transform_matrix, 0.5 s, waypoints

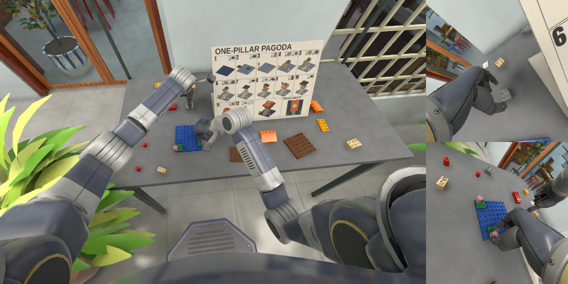R 467 -16 35, 0 1 -100, 69 72 0, 2, tips 15 36 124, 16 61 125, 7 45 62, -10 43 56, -22 42 51. L 677 33 54, 0 0 -100, -99 -11 0, 32, tips 15 -14 125, 15 -79 126, 6 -44 74, -10 -40 66, -21 -39 59. Base. Camera 101 -8 644, 51 -6 -86, -12 -99 0
right matrix: -0.722 0.692 -0.004 0.467 0.692 0.722 0.006 -0.016 0.007 0.001 -1.000 0.035; gripper: 0.002; thumb: 0.015 0.036 0.124; index: 0.016 0.061 0.125; middle: 0.007 0.045 0.062; ring: -0.010 0.043 0.056; little: -0.022 0.042 0.051
left matrix: 0.110 -0.994 0.002 0.677 -0.994 -0.110 -0.001 0.033 0.002 -0.002 -1.000 0.054; gripper: 0.032; thumb: 0.015 -0.014 0.125; index: 0.015 -0.079 0.126; middle: 0.006 -0.044 0.074; ring: -0.010 -0.040 0.066; little: -0.021 -0.039 0.059
base: 0.000 0.000 0.000

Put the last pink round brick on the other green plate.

right matrix: -0.722 0.692 -0.006 0.466 0.692 0.722 0.005 -0.015 0.008 -0.001 -1.000 0.045; gripper: 0.007; thumb: 0.015 0.033 0.124; index: 0.015 0.064 0.125; little: -0.021 0.041 0.051
left matrix: 0.110 -0.994 0.000 0.677 -0.994 -0.110 -0.001 0.033 0.001 0.000 -1.000 0.024; gripper: 0.016; thumb: 0.015 -0.025 0.125; index: 0.015 -0.067 0.126; middle: 0.006 -0.044 0.073
